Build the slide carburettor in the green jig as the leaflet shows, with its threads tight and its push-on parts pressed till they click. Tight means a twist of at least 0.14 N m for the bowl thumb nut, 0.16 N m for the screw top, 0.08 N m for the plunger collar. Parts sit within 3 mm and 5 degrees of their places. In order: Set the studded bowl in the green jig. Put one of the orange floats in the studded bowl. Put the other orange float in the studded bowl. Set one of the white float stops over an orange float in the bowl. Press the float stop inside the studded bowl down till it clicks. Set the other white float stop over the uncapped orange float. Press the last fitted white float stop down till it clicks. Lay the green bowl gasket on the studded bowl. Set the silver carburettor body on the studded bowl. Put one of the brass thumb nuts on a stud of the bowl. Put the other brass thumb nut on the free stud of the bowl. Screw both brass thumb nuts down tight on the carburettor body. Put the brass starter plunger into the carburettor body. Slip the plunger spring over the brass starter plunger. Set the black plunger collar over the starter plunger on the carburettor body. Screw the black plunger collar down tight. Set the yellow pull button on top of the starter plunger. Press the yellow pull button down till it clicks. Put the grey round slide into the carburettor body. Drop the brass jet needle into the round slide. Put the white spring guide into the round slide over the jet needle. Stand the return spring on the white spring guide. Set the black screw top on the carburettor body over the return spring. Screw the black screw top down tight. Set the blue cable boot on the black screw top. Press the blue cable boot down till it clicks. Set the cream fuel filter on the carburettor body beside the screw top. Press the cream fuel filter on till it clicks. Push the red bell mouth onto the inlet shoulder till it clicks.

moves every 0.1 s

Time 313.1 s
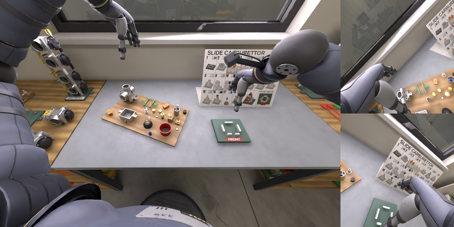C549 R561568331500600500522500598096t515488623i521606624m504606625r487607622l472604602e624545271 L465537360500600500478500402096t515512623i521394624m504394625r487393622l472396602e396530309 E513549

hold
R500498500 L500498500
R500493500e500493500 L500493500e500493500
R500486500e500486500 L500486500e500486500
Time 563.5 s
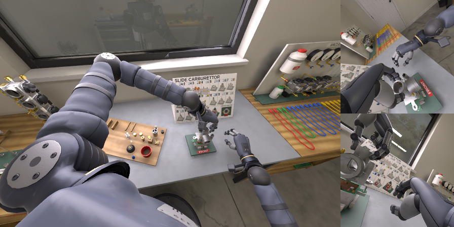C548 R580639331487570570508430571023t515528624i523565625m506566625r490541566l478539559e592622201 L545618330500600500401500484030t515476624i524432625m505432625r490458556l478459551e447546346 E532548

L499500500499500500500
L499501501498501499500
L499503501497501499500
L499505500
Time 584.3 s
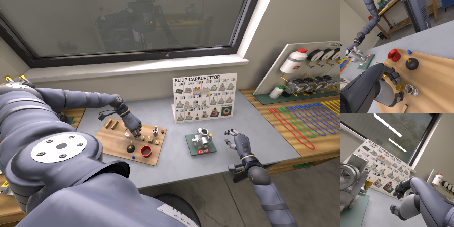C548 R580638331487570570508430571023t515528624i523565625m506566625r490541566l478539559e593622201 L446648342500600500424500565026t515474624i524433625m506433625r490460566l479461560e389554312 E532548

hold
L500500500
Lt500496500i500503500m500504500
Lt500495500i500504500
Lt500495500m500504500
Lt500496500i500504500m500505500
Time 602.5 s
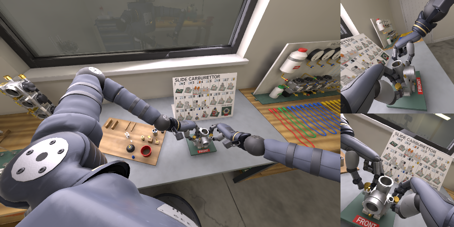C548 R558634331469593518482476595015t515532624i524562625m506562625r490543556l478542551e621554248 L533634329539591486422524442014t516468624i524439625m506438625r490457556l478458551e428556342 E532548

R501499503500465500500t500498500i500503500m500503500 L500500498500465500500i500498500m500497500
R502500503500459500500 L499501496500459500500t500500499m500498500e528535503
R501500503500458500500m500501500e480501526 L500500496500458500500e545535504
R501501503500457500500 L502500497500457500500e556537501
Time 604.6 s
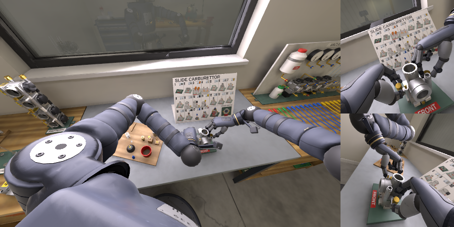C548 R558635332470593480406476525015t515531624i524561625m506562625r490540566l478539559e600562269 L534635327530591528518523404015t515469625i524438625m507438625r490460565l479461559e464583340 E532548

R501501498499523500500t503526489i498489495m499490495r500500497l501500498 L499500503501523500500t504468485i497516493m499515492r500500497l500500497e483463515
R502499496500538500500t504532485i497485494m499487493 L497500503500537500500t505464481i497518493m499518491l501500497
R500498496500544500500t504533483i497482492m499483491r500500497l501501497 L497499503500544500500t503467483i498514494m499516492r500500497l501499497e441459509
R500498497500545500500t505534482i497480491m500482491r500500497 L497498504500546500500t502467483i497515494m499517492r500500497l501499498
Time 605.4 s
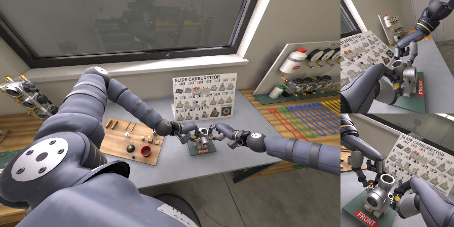C548 R558635331468593517480476595010t515536623i525560625m506561624r490540560l479540554e619549251 L533635328538592487423523440008t517464623i523443624m505439624r490459559l479460554e431555343 E532548

R500499500501515500500t503521492i497488496m499489496r500501497l500501498 L499498503500516498500t498484494i499505498m500508497l500499498
Rt502516494i497491496m499491496l500501498 Lt497487496i499504499m501507498r500499498
Rt502512496i498493497m500493497r500501498 Lt497490497i499503499m501506498l500499499
Rt501509498i498494498m500495498r500501499l500501499 Lt496491497r500499499l500499499
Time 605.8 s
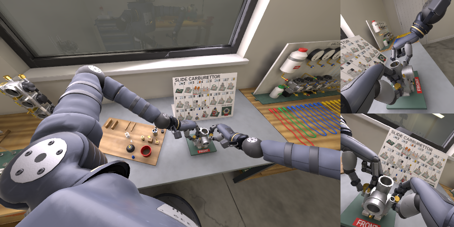C548 R558635331471593521493476597011t515535623i524560625m506561625r490541557l478541552e619549251 L533634328537591481416524451009t516465624i523443624m506438625r490458557l478459552e429554342 E532548

Rt501508498 Lt497494498i500499500m500505499
R501499501500497500500t500505499i499497499m500497499 L500500501500497500500t499497499i500499500m500503499
R501499500500493500500t500501499i501500500m499500500r500499500l500499500 L500500501500493500500t501500500m500501500l500501501
R501500502500483500500t500499499i500502500m500502500 L500500500500482500500t501501500i500498500m500499499e498519497
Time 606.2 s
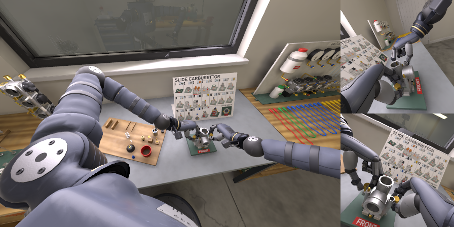C548 R558634331470593520488476596013t515534624i524561625m506562625r490542556l478541551e619549251 L533634328538591483418524448011t516466624i523443624m506438625r490458556l478459551e429555342 E532548

R501500503500470500500t500498500i500502500m500503500 L500500498500469501500t501502500i500496501m500497500
R501500503500461500500 L499500497500461501500i500497500
R502500502500457500500t499500500m500501500 L500500497500458500500t500501500
R501501502500456500500t499501499m500499500 L500501498500457500500m500501500e552538501
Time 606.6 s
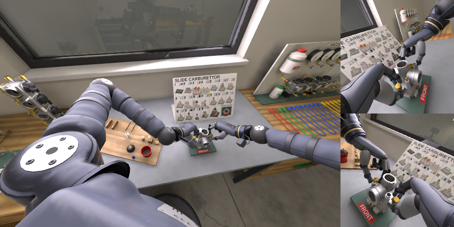C548 R558635332464593503442476578018t515531624i524563625m506564625r490541556l478540551e617553253 L534635328541591504455524414017t516469624i524439625m506435625r490458556l478460552e436569342 E532548

R500501503500456500500 L501501497500455500500
R498500502499459500500t500499500r500500501l501500501 L501500497501459501500
R498499500499475501500 L500500497501474501500e537523493
Li499502500
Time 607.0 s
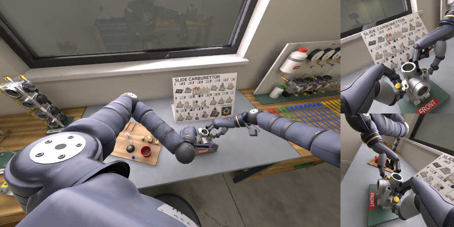C548 R558635332468593485411476539018t515531623i524563625m506563625r490541557l478540552e605560265 L533635328534591523503523403017t516469624i524438624m506436625r490458556l478460552e456583340 E532548

R500499498500499500500r500500501l500500501
Ri500501500m500501500r500500503l500499502
Rt500499501r500499503 Li500502499
Rt500498501i500499500m501500500r500500507l501499506 Lt499500500i501500500m500501500r500501503l501500502
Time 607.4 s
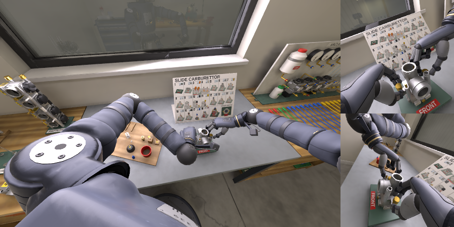C548 R558635332468593484410475537019t515530624i524564625m506564625r490540560l478540554e605560265 L533635328533591525506524403017t516469624i523439625m506436625r490458556l478460552e458583340 E532548

R500500501500494500500t500499500i499499500m501500500r500500506 L501500499500494500500t499492498i500503499m500504498r500502509l501501507
R499500501500484500500t502515496i498492498m500493498r500501503l500500503 L502500498499484500500t501479493i499509498m500510496r500501506l501501505e528500498
R499501501500492500500t504534485i497483493m499483492r500501498l500501499 L501500500500493500500t502475491i498511496m499511495r500499500l501500500e526479507
R501501500500514500500t507547471i496475488m498476487r500500497l500500497 L499499502501514500500t503477490i498513495m499511495r500500497e496466514
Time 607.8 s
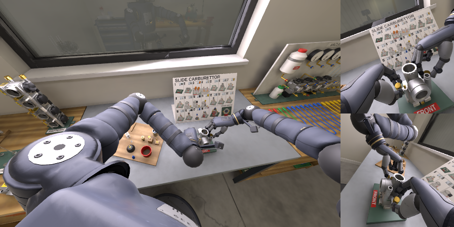C548 R558635332470593480407475526011t516534623i523560624m506561624r490541564l479539558e601562269 L534635327530591528517524404011t515465623i524440625m506439624r490459563l479460557e465581340 E532548

R501500497500533500500t507545471i497476489m499477487r499500497l501501497 L498499503500533500500t504475489i497513495m499512495r500500497
R501499497500543500500t506543472m498476487r499500497 L498499504500543500500t504472487i497514494m500512494r500500497l500499498e445459511
R500499497500546500500t505539477i495481491m497477488l501501498 L498499504500546500500t504469485i497516493m500514494l500500498e441456506
R500499498500545500500t504534482i498482492m500481491r500501497l500500498 L498499504500545500500t503466483i498519492m500515493r500499497l500499498e444461499
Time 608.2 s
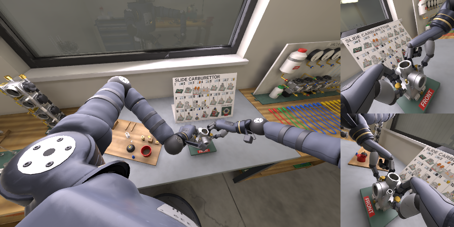C548 R558635332464593498434476572009t516537622i522559624m506562624r490541561l479540555e616555255 L534635328540591508465524409010t517465623i523440625m505441623r490459559l479459553e447564345 E532548

R500499498500544500500t502527487i499486494m499485493l500500498 L500499504500544499500t502468485m500514494l500499498e451467495
R499499498500543500500t502522491i497490496m497487494r500501497l500500498 L500499504500544499500t501471487i498516494m500511495e459480491
R499499498501537500500t501515495i499494498m497490496l500501498 L499499503500539499500t500475489i497511496m500509496r499499499l500499499e469492491
R501500499501522500500t502510497i498496499m500492497r500501498l500501498 L500499502501523499500t499480492i497508497m500507498
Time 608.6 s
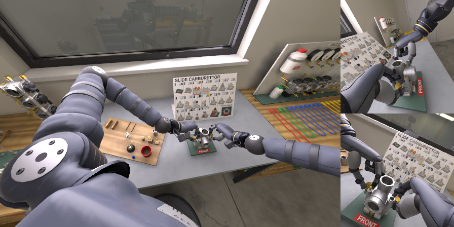C548 R558635331468593517481476595010t515536623i524558624m506562625r490542558l478541553e619549251 L534635328538591486423523440009t518465623i525442624m505441623r490458557l478459552e430555342 E532548

R502500500t502509497i499497499m500493497r500501498 L500499501t498485495i497507498m501505499r499499499
Rm500492497 L500499501500502500500t497488496i498506498m501504499r500499499
Rt501511496i499495498 Lt497492497i498505498m501503499
Rt501519493i498491496m499488494 Lt497496499i499503499m500501500
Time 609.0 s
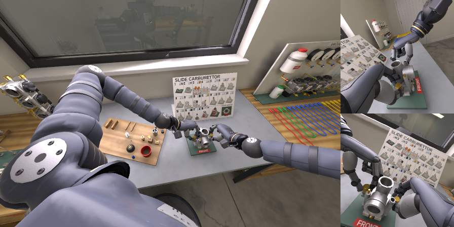C548 R558635331470593521493476597011t516535623i524559625m506562625r490543556l478541551e619549251 L533634328537591481416524451011t517466624i524440625m506440624r490457556l478458551e429554342 E532548

R502500501500498499500t501514495i498493497m499491496 L500499500500499500500t498497499i499502499
R502500501500495499500t500503499i500499500m500498499 L500499499500495500500t500499500i500500501m500501500
R502499502500487500500t500498500i500502500m501502500 L501500499500487499500t501500500i500498501m500500499e497514498
R502499503500474500500t500498500i500502500m501503500 L501500498500475500500t501502500i500497500m500498500e499528497
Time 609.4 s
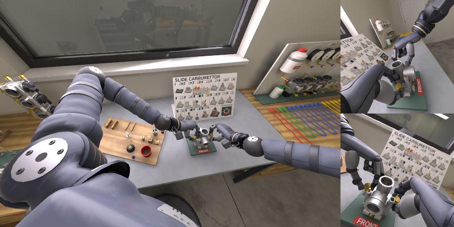C548 R558635331470593519488476596012t516534623i524560625m506562625r490543556l478541551e619548251 L533634329538591483419524447013t517468624i524440626m506439625r490457556l478458551e429557342 E532548

R502500503500463500500i500502500 L500500497500464500500m500497500e514533500
R503501503500458500500m500501500 L500501496500459500500
R503501503500457500500 L501500496501457500500m500499500e547536504
R502501503500456500500m500499500 L501501497500456501500e558539500
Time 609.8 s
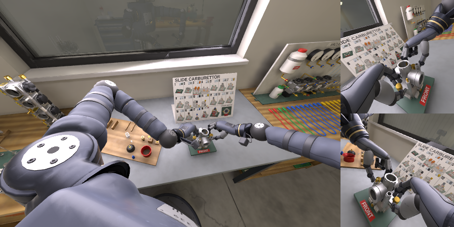C548 R558635332464593499436476573016t516532623i524562625m506565625r490543556l478541551e616554254 L533635328541591507463524410017t517469624i524437625m506437625r490457556l478458551e439571342 E532548

R500500503500455500500 L502500497500455500500m500501500
R499500502500467500500t499501500 L501500497501467500500
R499499501500485500500 L501500497501485501500
Lt499500500i500499500r500501501l500501501
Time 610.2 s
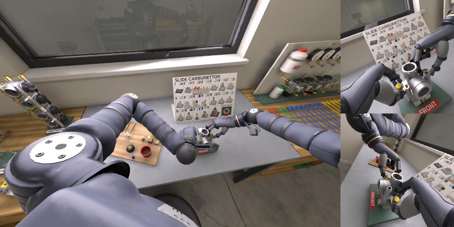C548 R558635332468593484410476537016t516532623i524562625m506564625r490543556l478541551e606561265 L533634328533591524506524403017t518470624i524437625m506438625r490457556l478458551e457584339 E532548

Lm500499500
L500500500t499501500r500501504l501502502
Lt499501500r500501504l501502503
Lt499501500m500499500l501502503
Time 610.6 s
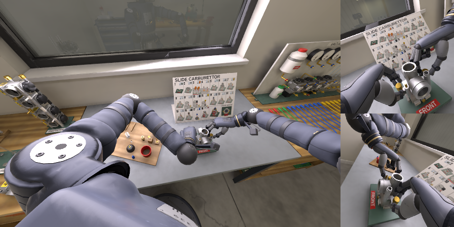C548 R558635332468593483410476537016t515532623i524562625m506564625r490543556l478541551e606561265 L533635328532591525506524403019t517470624i524436625m506437625r490459559l479460553e457584340 E532548

L499500500r500500502l500501505
Rt500501499 Li500499500r500500502
Lt499500500r500500502
Lr500500502l501500502
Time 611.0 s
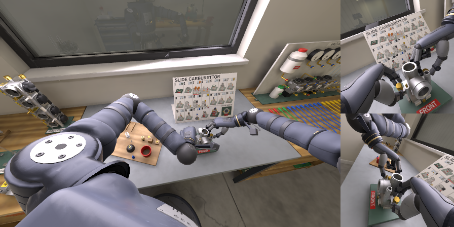C548 R558635332468593483410476537016t516532623i524562625m506564625r490543556l478541551e606561265 L533635328532591525506524403020t516470624i524435625m506436625r490459562l478461558e457584340 E532548

Lr500500502
R500500500500497501500t499496502i500498501m500496501r500498510l501498509 L500499500500497500500t500496500i500504500m500504500r500501504e505499500
R499500500500488500500t500505499i499497499m500497499l501498508 L501500499500488500500t501491498i499504499m500503499r500501502e518504497
R499501501500487500500t503525490i498487495m499487494r500499506l501499505 L501500499500487500500t500501500i500501500m500500501r500501502e529489502
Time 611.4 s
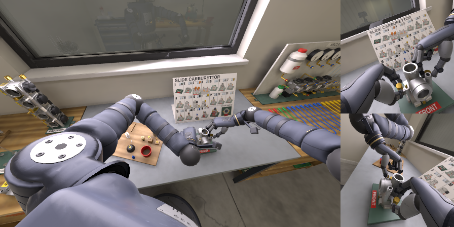C548 R558635332469593481408476530016t515531624i524561625m506562625r490540563l479539557e603562268 L533635328531591527513524404015t515468624i524438625m506439625r490460566l479461559e460585339 E532548

R500501500500505500500t506542477i496479490m499480488r500501498l500501498 L500500501500505500500t501491498i499505499m500503499e508473510
R501500498500526500500r500500497 L499499503500526500500t503474490i498515495m500512495r500500498l500499498e475464515
R501499497500540500500t505543474i497478490m497478488r500500497 L498500503500539500500t506457476i496522490m499521489r500500497l500500497
R501499496500545500500r500500497l501501498 L497499504500545500500t506456474i496522490m499519489l501500497e439458508
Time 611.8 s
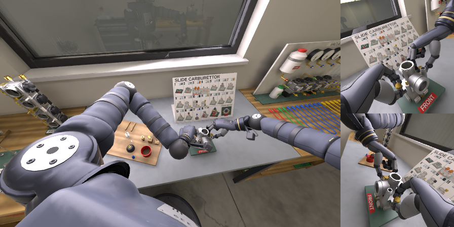C548 R558635332466593490419476554010t516535622i521559624m510562624r490541562l479540556e611558260 L533635328537591518487524404011t517466624i523440625m507441624r490460564l479461558e454572344 E532548

R500499497500546500500t505539477i498479491m495478489l501501498 L498499504500546500500t504461478i497520491m498517491r500500497l501499497e440458502
R501499498500545500500t504534482i501481492m499483492r500501497l500501498 L499499504500545499500t500466482i501519492m498513493r500500497l501499498e449463496
R500499498501544501500t502529485i499484493m499485493r500501497l500500498 L499499503500544499500t498469485i503518493m500509496l500500498e458471493
R499499498501541500500t500522490i497500499m499487494l500500498e497484503 L499499503500542500500t495473487i501516494m502505498r500500497l500500498e468482492
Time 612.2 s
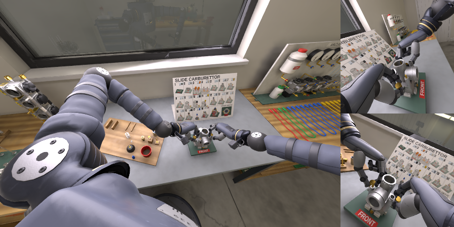C548 R557635331467593516476476594004t516538622i522550621m505564625r490542558l479541553e620550251 L534635329539591489427524437009t521465623i522439625m505443622r490460561l479460554e434557343 E532548

R502499499500528500500t500514495i500504501m500490496r499501498 L499499502500529500500t494477490i500512496m501505499l500500498
R503499500500512500500t501510496i501506502m501490496l500501498 L499498501500513499500t493482493i500510497m501504499r500499497l500499498
Rt501508497m500487495 L500499500t494486494i500509497m500505498l500499498
R504500501500501499500t501509497m500483493r500501499 Lt495489496i499507497m500505498
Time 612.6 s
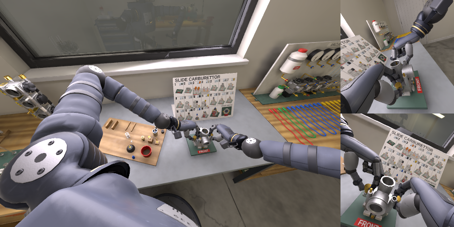C548 R557635331470593521493476597005t515539621i523553622m506566625r490542556l478542551e618548252 L533635328537591482416524451011t516464623i524439625m506439625r491459558l479460552e429554342 E532548

Rt501512496i499501501m500481492 Lt496491497m500507498r499499499l500499499
Rt501514494i499500500m500480491 Lt498488496i498508497m500509497
Rt501513495m500483493 Lt499485494i498509497m500510496
R504500502500496500500t501505498m500493498 L500500501500497500500t500493498i499504499m500504498
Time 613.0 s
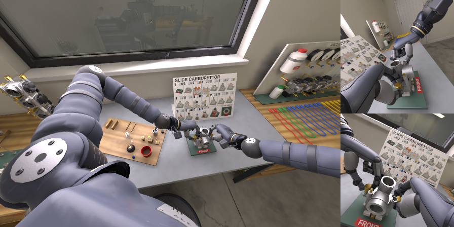C548 R557635331471593521493476597005t514539622i523552622m506566626r490543556l478542550e618547253 L533635329537591482416524451011t514465623i525439625m506438625r490459557l478459551e429555342 E532548

R504500502500491500500t501499500i500501500m499500500 L500500500500492500500t500501500i500499500m500499500r501501500l500501500
R504500504501480500500t501498500i500503500m500502500 L500500499500480500500t500502500i500498500m500498500e499519498
R504500505501468500500t501498500 L500500498500467500500e504538496
R504500504500460500500 L500501497500460500500
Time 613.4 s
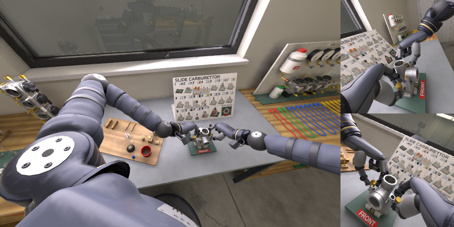C548 R557635331466593512467476591010t516536622i523555622m506568626r490543556l478542550e620550251 L533634329541591493433524430016t514468623i525437625m506437625r491460557l478459551e430562342 E532548

R505500504500457499500m500499500 L500501497500458500500
R504500504500456500500t498501500m500497500 L502500497500456500500e554538502
R503500505500455500500i500499500 L503500497500455500500
R502500504501460500500t497502499 L503500497501461501500
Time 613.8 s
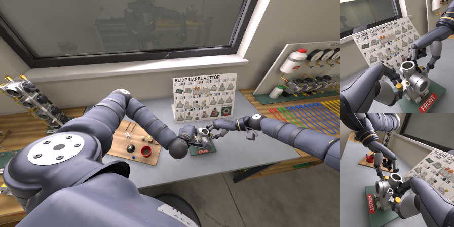C548 R558635332466593487416476548013t516534623i524557623m506565626r490543556l478542550e612560259 L533635328536591520495523403017t514468623i525436625m507436625r491460557l478460551e448579341 E532548

R501500503501477500500t497503499 L501501498501478501500e533520494
Rt497504498i500497499 L501500499t501498499
Rt496505498
Ri499496499 L501500500500500500500
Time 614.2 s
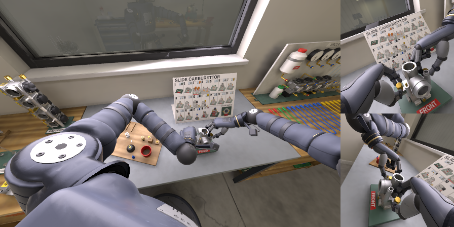C548 R558635332468593484410476537012t515534622i524557623m506565626r490543556l478542550e606562265 L533635328532591525506524403016t514467623i525436625m507436625r491460557l478460551e457584340 E532548

R501500501t497505498i499497499 Lt500498500
Rt497506498
R501500502500499500500t498497502i500502502m501497500r500498507l501497506 Lt501504501i499502500m500502500r499500507l501501506
R501500503500494500500t501510498i499499500m500492497r500497509l501497508 L500500501500495500500t501498500i499503499r499500509l501501508
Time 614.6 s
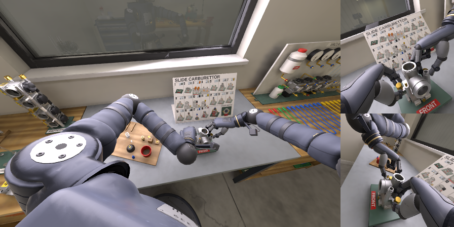C548 R558635332468593483410476536013t514533623i524557624m506564626r490541559l479540553e606562265 L533635328532591525507524403017t515469623i524437625m506437625r490460560l479460554e457584340 E532548

R500500504500488500500t504530486i497488495m499482491r500498506l501498505 L501500501500489500500t503477491i497513495m499512495r499499506l501501505
R500500504500485500500t507543474i496480490m499478487r500501499l500501499 L503501498499486500500t505466484i497517493m499516492r500499498l500499499e528495501
R500500504t504537479i497483492m499481490r500500497l501500498 L501500500t504471487i497516494m499512494r500500497e537463511
R500499503501509500500t502532484i497485494m502483493r500500497l501501498 L499500503501509500500t505469485i497519492m499514493r500500497e515451516
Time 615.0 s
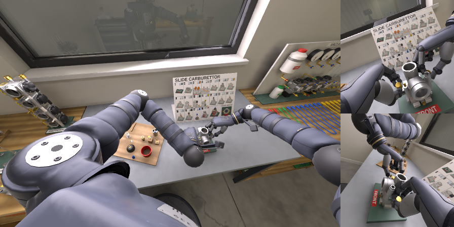C548 R558635332471593479406476524000t520541621i523551622m500560623r490541561l479540555e599565270 L534634328529591529519524405010t514464622i523437625m506440624r490459562l479460555e467580341 E532548

R501499501501527500500t497526487i498491497r500501497l500501498 L499500505501527500500t506466482i496523491m499517491r500500497l500499498
R502500499500540500500t496522489i498492497m504485494r500501497l500500498 L499501504500540500500t507463479i497524489m500518490l501499498
R501500499500545500500t494516493i499495498m501487494l500500498 L498501505499545500500t507462478i497525489m500518490r500499497l500499498e432472505
R500500499500545500500t492508497i500501500m500490496r500501497l500501498 L499501505500546500500t506465480i497523489m499517490r500499497l500499498e430476498
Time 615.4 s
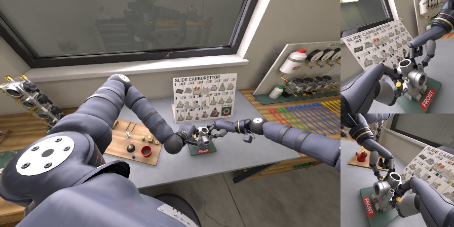C548 R558635332465593495428477566002t519540622i522550622m506563626r490542558l479540553e615558256 L533635329539591512473523406007t514463622i530443624m510439624r490459559l479459553e450565346 E532548

R500499500501544500500t493501500i501505502m500494498l500501498 L502500504501545499500t506471485i491513494m495516491l500500498e443475494
R501500500501543501500t494499500i501506502m501495498l500501498 L502500504501544499500t507478491i492508497m496513494r500499498l500500498e454477492
R501500500501541500500t496499500l500501499 L501501505500542500500t508483494i497509497m499511496e463486491
R503501501500529499500t498499500m500495498r500500501l500500501 L500500504500529500500i497511496m500510496r500499499e477496493
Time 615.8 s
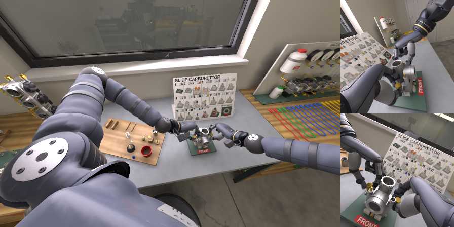C548 R557635332467593517481476595010t515535623i523556624m507564626r490542556l478542551e619548253 L533635329538591487423523440009t515464622i524439625m505440623r490458556l478458551e431556343 E532548

Rm500496499r500500502l501499502 L500499503500513499500m501508497e490501496
Rt499504499m499496498r500499503l501499503 Lt501483494i497511496m501506497
Rt499509497i499497499m500495498r500500501l501500501
Rt499511497i499496499m499494498r499500499l500501499 Lt499488496i498509497m501503499r499499500
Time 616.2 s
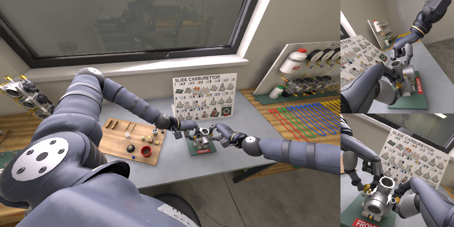C548 R557635332470593520491476597011t515534624i524558625m507563626r490542558l479541553e617546254 L533635329537591483417524449010t517465623i524438625m505441623r490457556l478458551e428556342 E532548

Lt499489496i498508497
R502500501501497500500t500504499i500498499m500497499r500500499l500499500 L500500500500497500500t499495499i499504499m500501500r500499500
R502500501501493500500t500499500i500501500m500501500r501500501l500499501 L500500500500492500500t500501500i500501500m499500500r501501500
R502500503500481500500t500498500i500502500m500502500 L501501499500481500500t500502500i500499500m500498500
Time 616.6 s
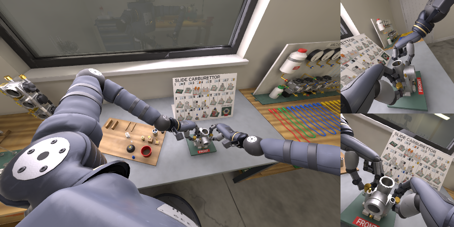C548 R558635332469593519487476596012t515533624i524558625m506563626r490542557l478541552e618547253 L533635329538591485420524445012t517466623i524437625m505441624r490457556l478458551e428557342 E532548

R502500505500467500500t500497500i500503500m500503500 L501500498500469500500i500499500m500498500e509530499
R503501504500459500500m500502500 L500500497500461500500m500499500e522535502
R504501503501457499500 L501500496500458500500
R503501503501456500500t499501500 L502500496500457500500e554538502
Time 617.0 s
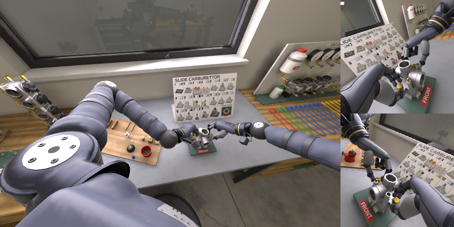C548 R558635333464593499434476571019t516530624i524561625m506565626r491542558l478541553e618557253 L533635329540591508465524409016t517469624i524436625m505439624r491458556l478458551e437570342 E532548

R501501503500456500500 L503501497500456500500t501497499e561539497
R499501503500460500500t498501500 L503500498501460500500
R499500502500476500500t499501500 L502500498501475500500t502496499
R499500500500491500500
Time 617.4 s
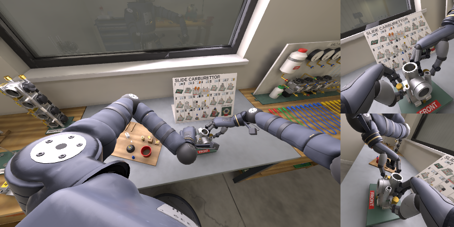C548 R558635333468593483410476535019t515530624i524561625m506565626r491542558l478541553e605565264 L533635328532591525508524403017t517470623i524436625m505440623r491458556l478458551e457584339 E532548

R500499499t500501499 Lt502495499
Rt500501499
Lt502495499
Rt500499500i500501500m500498499r500499503l501499502 Lt501497499i499501500m501498501r500500502l500501502
R500500501499496500500t501510498i499496499m500493498r499498507l501498506 L500499500500496500500t499496500i499503499m501499501r499502510l501502509
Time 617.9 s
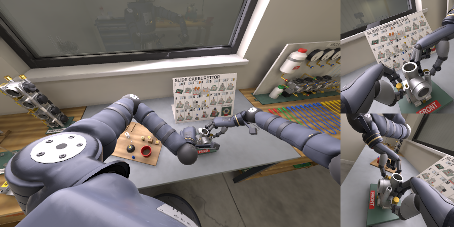C548 R558635333469593483409476534019t515530624i524561625m506565626r491542558l478541553e605565265 L533635328532591526509524403016t517469623i524436625m505440624r491458556l478458551e457585339 E532548

R500500501499490500500t504530488i497486495m499484493r499499504l501499504 L501499500500490500500t500479493i498512496m500508497r499502507l501502507
R499501501500486500500t505538481i497481492m499481490r499501499l500501500 L503501498499486500500t504461480i497521491m499518491r499500503l501500502e533488503
R499501501500495500500t505539479i497479491m499483491r500500497l501500497 L501501500500496500500t507452468i496527487m499522487r500500497e532461513
R500500500500515500500t505540477i496478490m499483490r500500497l501500498 L499499504501515500500t507456472i496526488m500520489r500500497e503454516
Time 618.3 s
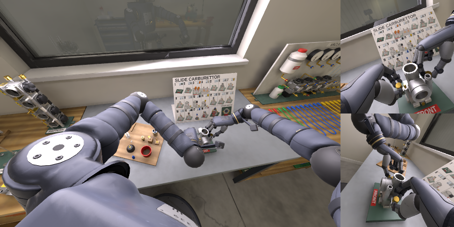C548 R558635333471593479406476523010t516535623i525559624m506559623r490541561l479540555e599566269 L534635327529591529520524405009t515464622i524439625m504442623r490459562l479460556e467579341 E532548

R500500498500532500500t505541476i494477490m499480490r500501497l500501498 L498499505500531500500t507458474i495526488r500500497l500500498e469460515
R499500497501542500500t504534481i493487494m500482491r500501497l500500498 L498500505500542500500t506462478i497526489m501519490r500499497l500500498e444465511
R497500497500546500500t502525488i496501500m503484493l500500498 L498501504500546500500t504469484i498522491m501515492l500499498e430473503
R497501499500546501500t501517493i498504502m503487495r500501497l500501498 L499501504500546500500t503475489i497518493m502512494r500499497l500499498e434475496
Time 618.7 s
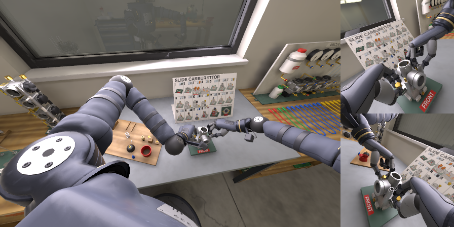C548 R558635333465594497431476569000t513541621i523546620m505566626r490542558l479540553e617559254 L533634329540591510469524408008t516463622i522437625m503442623r490459559l478460554e447565346 E532548

R497501500500544501500t504507498i500511505m501486495l500501498 L500501504500545500500t502480492i499516494m503509496l500499498e448473493
R497501501500543501500t506501500i502516506m500488495 L502501504500544500500t501484494i497513495m503507497r500499498l500499498e460478492
R499501501500539501500t506498501i502518506m501489496r500501499l500501499 L503501503499539499500t499487496i498512496m501506498e474484494
R502502501500524500500t505497502i502517506m500491497 L502501501499524499500t499488496i498511496m501505498r500499499
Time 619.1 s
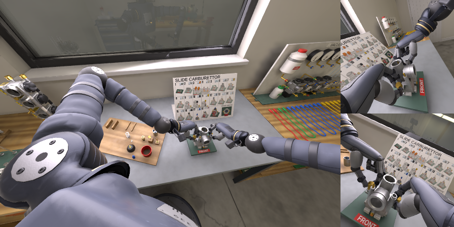C548 R557634332469593519483475595004t513539622i522547620m506567627r490543556l478541551e618546253 L533634330538591486422524443009t518464623i524438625m505442624r490458556l478458551e430555343 E532548

Rt503500501m500490496 Li497512496
Rt503506498i501508503m500488495r500500501l500500501 L503501499500502500500i497513496
Rt502495502i502514505m501492498r500498507l501498507 L502501499t499485495i497514495m500506497
Rt502495502i503517506m501490498l501498506 Lt499482493i497516494m500507496
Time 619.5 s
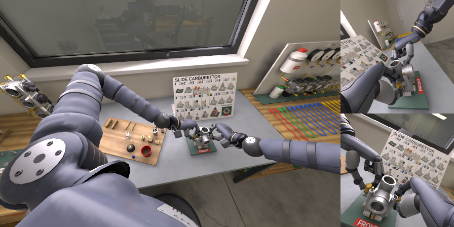C548 R557634332470593521490475596004t513539622i522547620m505568627r490543556l478542551e617544255 L533634330537591483417524450009t518464623i525438626m505442624r490457556l478458551e429553342 E532548

R504501503t502489502i503525506m501494497 L501502499500499500500t499487495i497511496m500505497
R504501503500496500500i503528506m501493496r500500502l500500502 L501502499500495500500t500496499i499503499m500502499
R504501504500489500500t503491501i503531506m500492496r500500502l500500502 L501502498500488500500t500501500i500499500m500499500e499512499
R504501507500477500500t504493501i503532506m500489496 L502502497500476500500t500503500i500498500m500498500e503527498
